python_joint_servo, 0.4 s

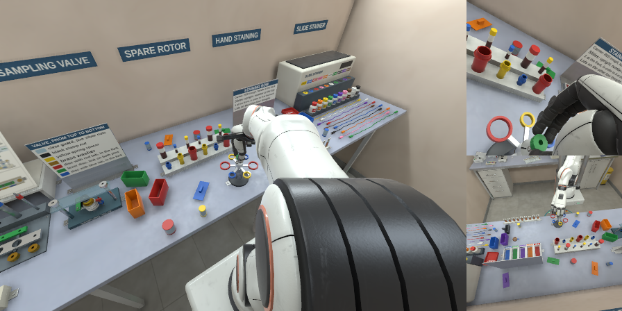R joints 32 -16 134 7 32 -31, 462 -197 159, -1 0 -100, 94 -35 -1, 19, tips 21 46 176, 33 87 178, 9 85 178, -14 61 79, -31 60 73. Torso joints 433. Base. Head -32 45. Camera 10 113 702, 60 -37 -70, -52 -85 0
arm.servo_j([0.561, -0.287, 2.334, 0.118, 0.553, -0.538])
arm.gripper.move(0.019)
arm.move_thumb(0.021, 0.046, 0.176)
arm.move_index(0.033, 0.087, 0.178)
arm.move_middle(0.009, 0.085, 0.178)
arm.move_ring(-0.014, 0.061, 0.079)
arm.move_little(-0.031, 0.060, 0.073)
torso.move(0.433)
base.move(0.000, 0.000, 0.000)
head.move(-0.551, 0.781)

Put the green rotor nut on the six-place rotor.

arm.servo_j([0.556, -0.286, 2.335, 0.117, 0.549, -0.531])
arm.gripper.move(0.004)
arm.move_thumb(0.021, 0.055, 0.174)
arm.move_index(0.032, 0.083, 0.177)
arm.move_middle(0.009, 0.081, 0.176)
arm.move_ring(-0.014, 0.062, 0.079)
